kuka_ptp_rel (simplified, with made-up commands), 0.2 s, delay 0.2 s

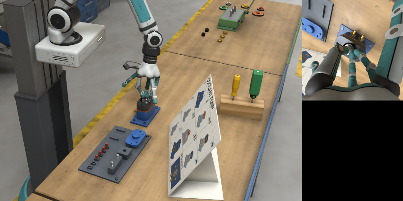R joints -2 26 129 -28 32 -29, 447 -51 105, -5 -25 -97, 56 79 -24, 5, tips 0 -10 147, 110 -35 132, 7 8 147, -7 7 148, -110 -36 132. Torso joints 809. Base. Camera 853 -1444 1020, -22 81 -55, 96 28 3

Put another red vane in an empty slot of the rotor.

GRIP(10.2)
SET_thumb({thumb_x 0.0, thumb_y -3.3, thumb_z 0.1})
SET_index({index_x 0.9, index_y -0.4, index_z -0.3})
SET_middle({middle_x 1.4, middle_y 2.2, middle_z 0.3})
SET_ring({ring_x -1.8, ring_y 2.4, ring_z 0.1})
